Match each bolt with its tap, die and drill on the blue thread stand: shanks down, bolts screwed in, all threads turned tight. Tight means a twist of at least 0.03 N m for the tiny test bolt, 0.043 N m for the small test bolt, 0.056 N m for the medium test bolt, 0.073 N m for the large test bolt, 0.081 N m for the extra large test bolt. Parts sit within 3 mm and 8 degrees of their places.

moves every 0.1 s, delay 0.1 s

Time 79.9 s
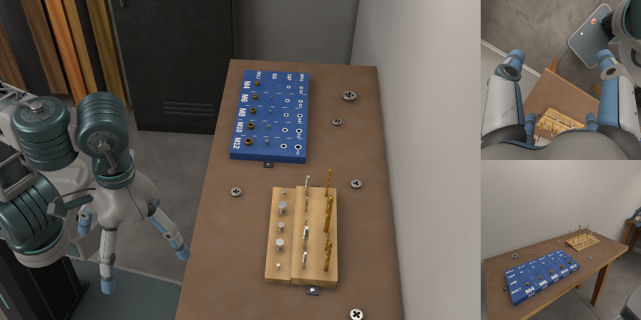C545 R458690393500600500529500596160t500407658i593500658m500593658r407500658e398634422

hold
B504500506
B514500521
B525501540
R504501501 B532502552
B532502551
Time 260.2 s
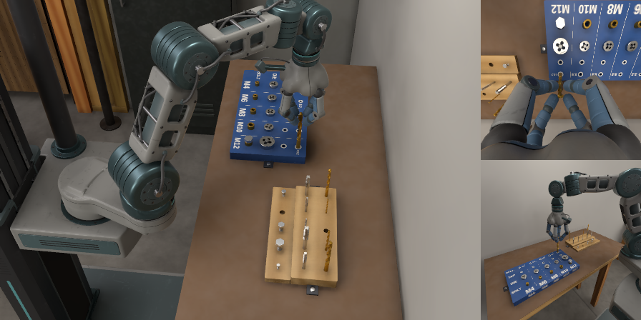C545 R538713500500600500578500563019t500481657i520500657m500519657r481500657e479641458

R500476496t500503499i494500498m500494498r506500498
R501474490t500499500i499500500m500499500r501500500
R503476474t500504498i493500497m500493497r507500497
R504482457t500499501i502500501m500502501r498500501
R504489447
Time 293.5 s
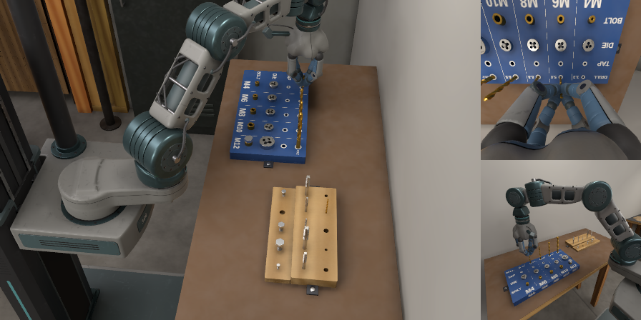C545 R543719544500600500577500563000t500491658i511500658m500510659r491500658e491652494

R498501500i493501497m499486492r509501495
R499504500i493501497m499486492r509501495
R500505500
R500505500
R500505500
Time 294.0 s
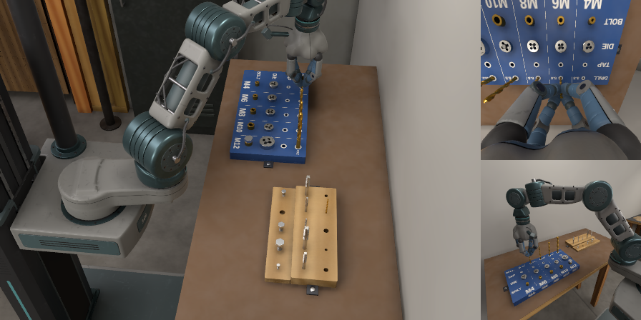C545 R543720544500600500578500563000t500491658i511500658m500510659r491500658e491652494

R500505500
R500505500i493501497r509501495
R499506500i493501497r509501495
R499505500i493501496r509501494
R500504500i493501496r509501495
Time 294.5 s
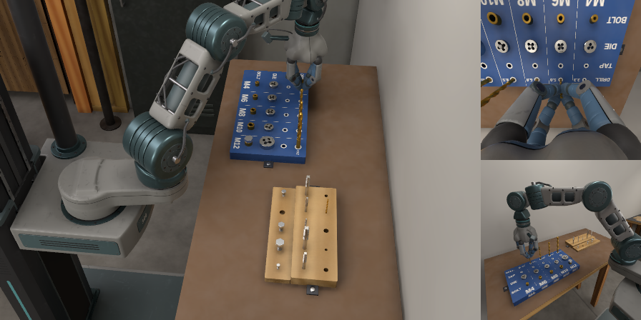C545 R543723544500600500577500563000t500491658i511500658m500510659r491500658e491652494

R500503500i493501496r509501495
R500502500i494501496r509501495
Ri494501496r509501495
Ri494501497r509501495
hold
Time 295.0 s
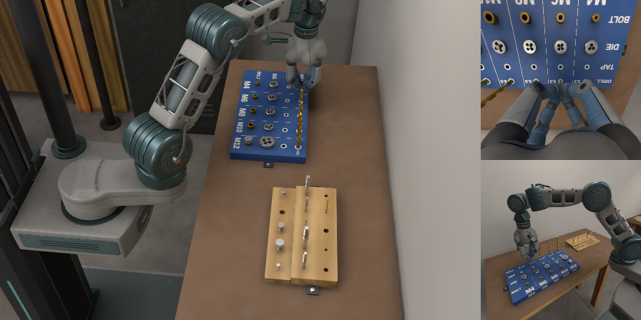C545 R543725544500600500577500563000t500491658i511500658m500510659r491500658e492652494

Rt500505498i496501499m500492496r505501498
Rt500501500i499500500m500499500r501500500
Rt500498500i502500500m500502500r498500500
Rt500496499i504500499m500504499r496500499
Rt500491499i509500499m500509499r491500499
Rt500492499i507500500m500508499
Rt500496499i503500500m500504499r496500500
hold
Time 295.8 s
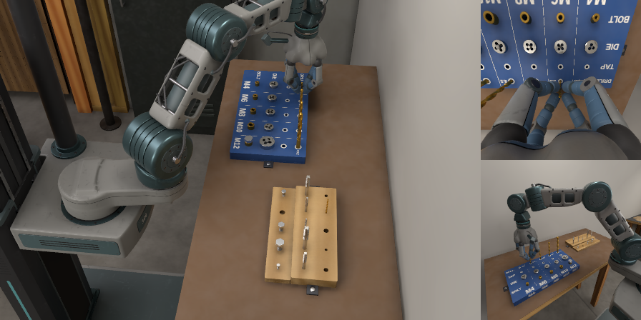C545 R543725544500600500577500563016t500483658i518500658m500517659r483500657e492652494

Rt500501500i499500500
Ri499500500
Rm500499500
hold
hold
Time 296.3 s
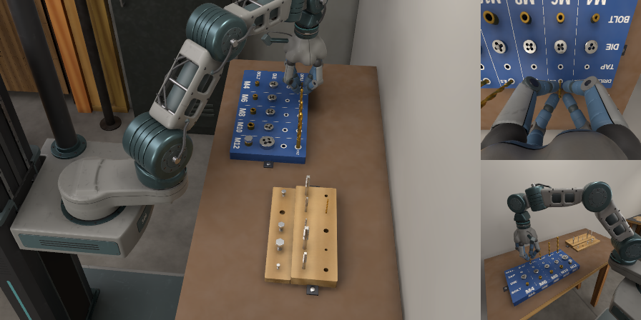C545 R543725544500600500577500563017t500482658i518500658m500518658r482500657e492652494

hold
hold
hold
R500492499
R500483499
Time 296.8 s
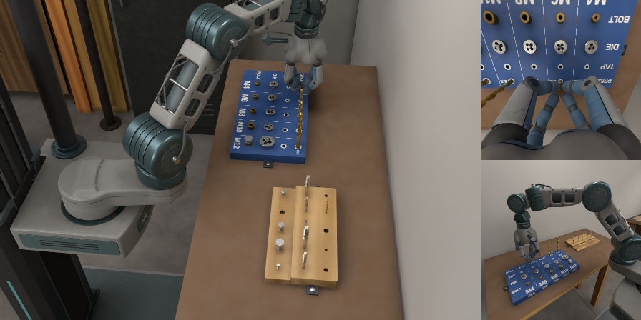C545 R543725544500600500577500563016t500483658i518500658m500517658r482500657e492652494

R501473499
R503467495
R509465482
R515467469e502493489
R518477457e499490483
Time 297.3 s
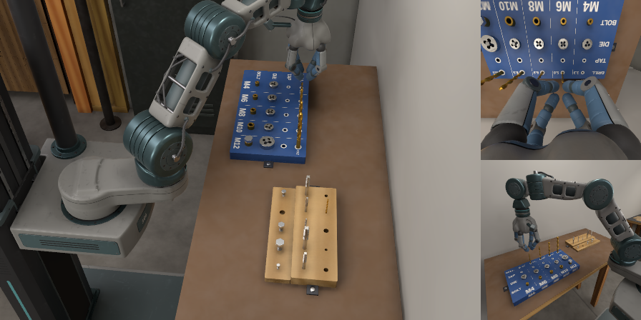C545 R544711541500600500577500563016t500483658i518500658m500517658r482500657e491650492

R517487452e498490478
R515495447
R513500445
R510503445
R508505446
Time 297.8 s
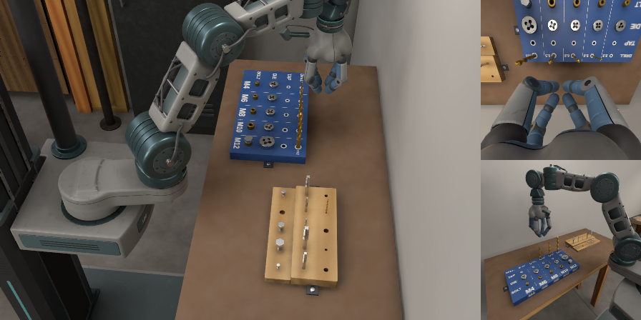C545 R553704515500600501577500563016t500483658i518500658m500517658r482500657e491645479

R506507445
R504508445
R501508445
R499509446
R497510446e491496470
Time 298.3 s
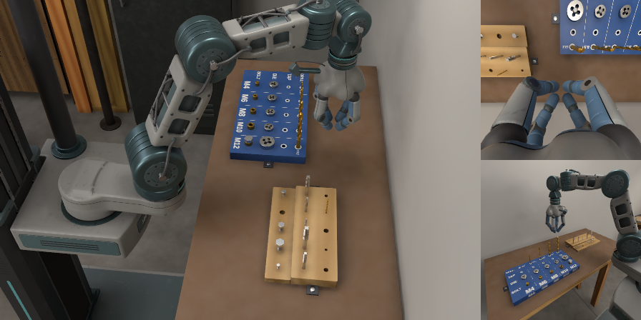C545 R556708486500600501577500563016t500483658i518500658m500517658r482500657e488642463

R496511446e491496470
R494512446e489496472
R491514448
R489519453
R489523461
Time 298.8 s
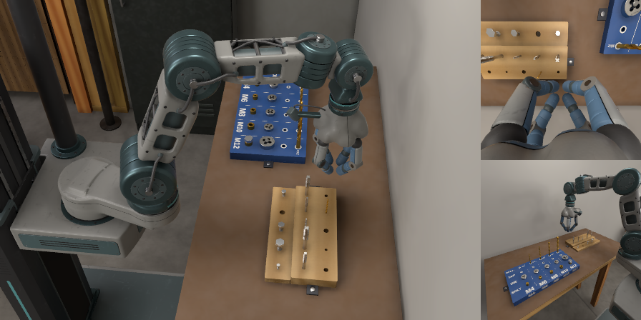C545 R553714458500600501577500563016t500483658i518500658m500517658r482500657e482640448

R493525477
R497526491
R499523499
R500517500
R500509500
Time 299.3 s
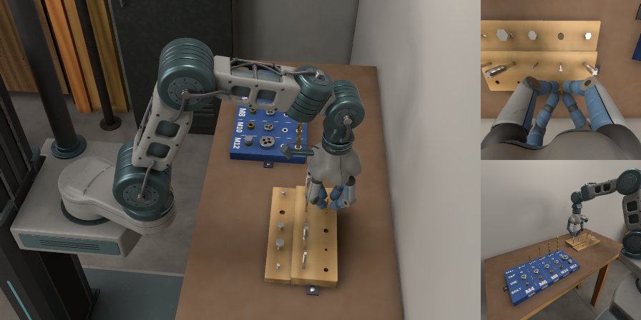C545 R550727447500600500577500563016t500483658i518500658m500517658r482500657e482640442

hold
hold
hold
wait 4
Rt500505500i495500500m500494500r505500500
R499499500
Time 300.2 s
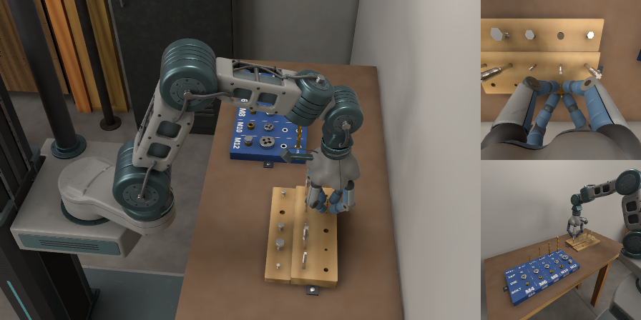C545 R550730447500600500577500563015t500483658i517500658m500517658r482500657e482640442

Rt500505500i495500500m500494500r505500500
Rt500505500i495500500m500494500r505500500
Rt500505500i494500500m500494500r505500500
Rt500506499i494500499m500494499r506500499
Ri493500499r507500499
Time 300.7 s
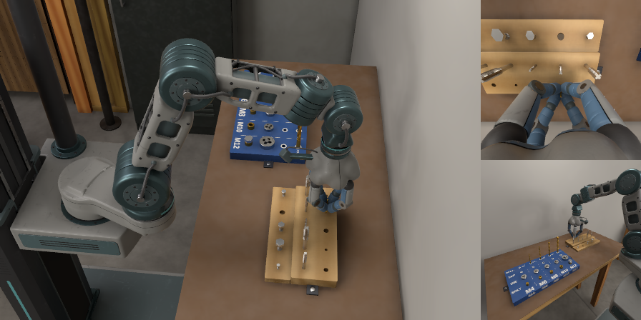C545 R550729447500600500577500563003t500489659i512500659m500511659r488500659e482640442

Rt500506497i492500496m500491495r508500496
Rt500509495i487500493m500486492r512500493
Rt500511494i485500491m500482490r516500491
Rr513500493
R500499500i487500493m500484492
R500492500
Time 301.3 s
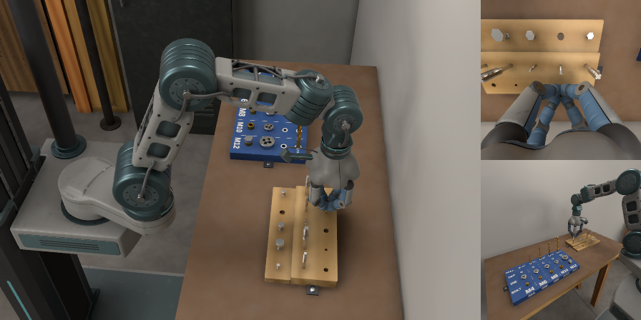C545 R550729447500600500577500563000t500492658i508500658m500509658r491500658e482640442

R500484501
R501477503
R503474508
R506476524
R510481541
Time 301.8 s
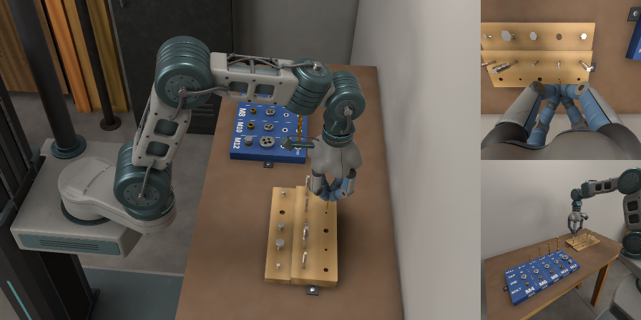C545 R550720448500600500577500563000t500492658i508500658m500508659r491500658e480639443

R511487552
R509491554
R507493554
R506495554
R504497555i488500493m500483490
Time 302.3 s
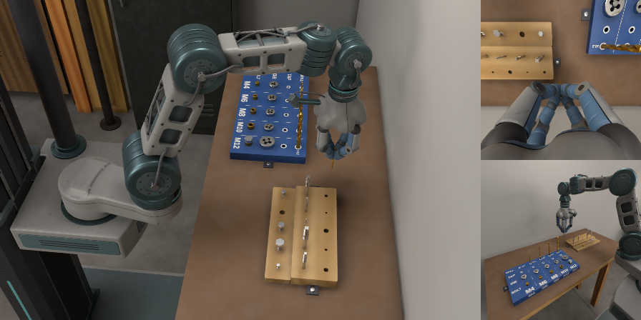C545 R555713474500600500578500563000t500492658i508500658m500508659r491500658e486641456

R502498555
R500498555
R499498555
R498499555
R497499554
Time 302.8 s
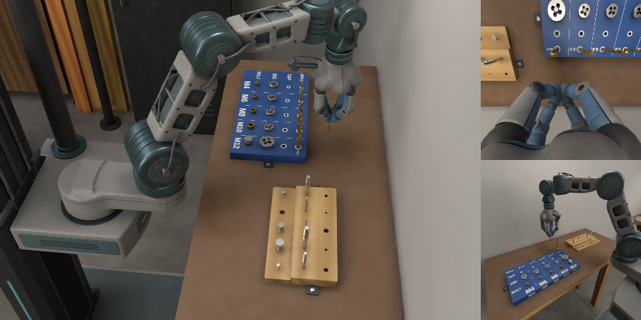C545 R556712503500600500578500563000t500492658i508500658m500508659r491500658e491644472

R495500554
R493501555
R491502555
R489503554
R487505553
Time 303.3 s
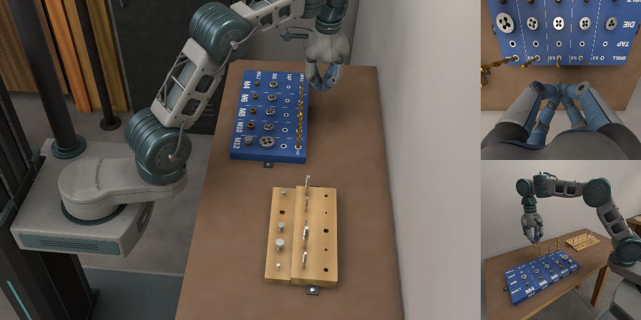C545 R552712532500600500578500563000t500492658i508500658m500508659r491500658e494650491

R485507551e500515534
R484513545e499513528
R485518536e498510522
R491519521e497505511
R496516508e499502503
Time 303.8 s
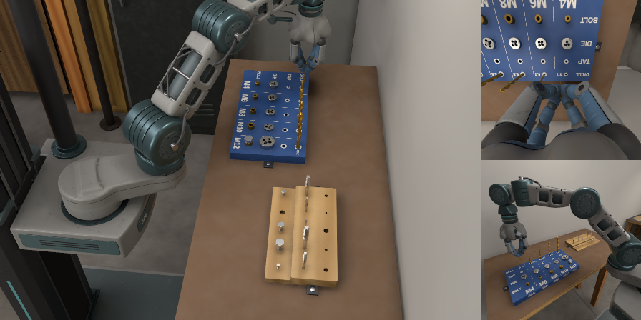C545 R545718557500600500578500563000t500492658i508500658m500508659r491500658e493657507

R500509501e500501499
Re501500499
Rt500510495i489499494r512499494
hold
hold
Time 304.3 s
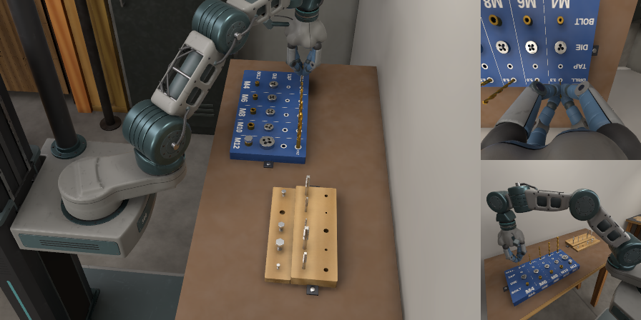C545 R544722559500600500577500563000t500492658i508500658m500508659r491500658e493657508

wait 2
R500501499
R501502500
R501503500
R501504500
R500505500
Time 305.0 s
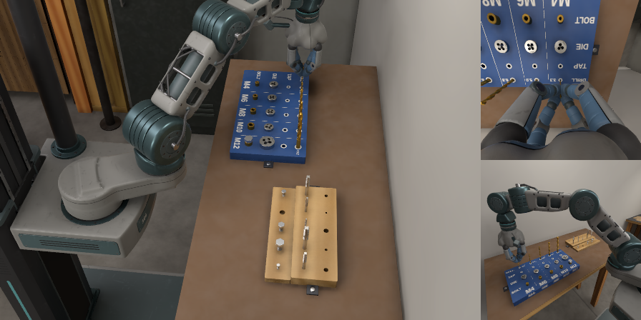C545 R544723559500600500577500563000t500492658i508500658m500508659r491500658e493658508

R500506500i489499494m500482489r512499493
R500506500
R500505499
R500505499
R500505500
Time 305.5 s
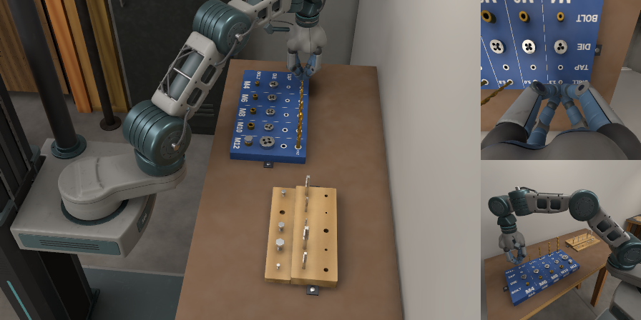C545 R544726559500600500577500563000t500491658i508500658m500508659r491500658e494658508

R500505500
R500505500
R500504499i490499495r512499494
R500504500
R500503500
